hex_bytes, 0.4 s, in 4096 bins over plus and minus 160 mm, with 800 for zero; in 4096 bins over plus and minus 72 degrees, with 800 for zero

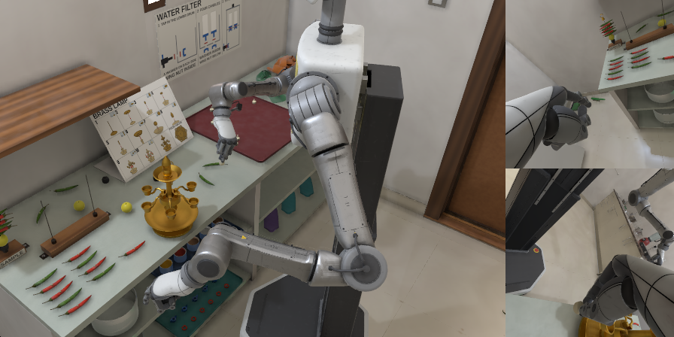R -87 1003 1407, -27 95 -13, 44 0 -90, 0, tips 17 42 135, 17 58 136, 7 47 72, -11 45 64. L -177 985 733, 0 100 0, 100 0 -3, 0, tips 27 -85 102, 31 -119 131, 6 -43 70, -11 -41 64. Base. Camera 1189, 1 60 80, 100 -2 0

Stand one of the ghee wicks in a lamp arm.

484C6689B7C0803739FFF8008008008008008008008008008008008007F67FF805800800800FFF800800800800800800800800800800800800800800800
